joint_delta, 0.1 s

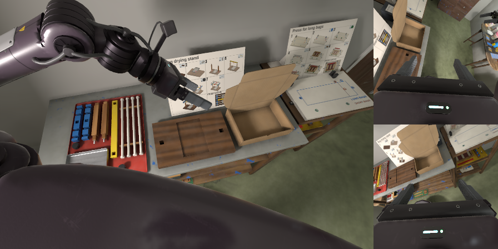R joints 71 132 -88 110 -34 44 -105, 320 -525 404, 64 42 -64, 33 -91 -26, 110. L joints 59 74 -49 137 -52 13 -69, 396 72 464, 22 -75 -62, -77 -53 36, 90. Torso joints 911. Base. Head 17 60. Camera 117 18 805, 47 15 -87, 30 -96 0

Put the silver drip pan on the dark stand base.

R500498500497500500500500 L430634489518577547407492 B500500500 E500500
